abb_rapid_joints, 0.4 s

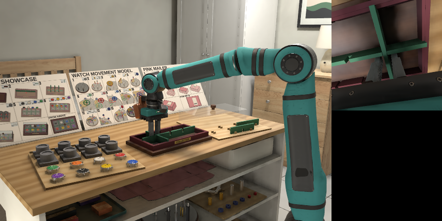R joints 5 3 103 0 74 20, 679 -51 45, 0 0 -100, 42 91 0, 20. Base. Camera 47 1175 485, 42 -88 -23, -90 -43 1
MoveAbsJ [4.7,3.2,103.1,0.0,73.5,20.2], vmax, fine, tool0;
g_MoveTo 19.9;
Set_base [0.0,0.0,0.0];

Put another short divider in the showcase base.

MoveAbsJ [5.5,2.1,101.2,0.0,76.5,17.4], vmax, fine, tool0;
Set_base [-0.1,0.0,0.0];
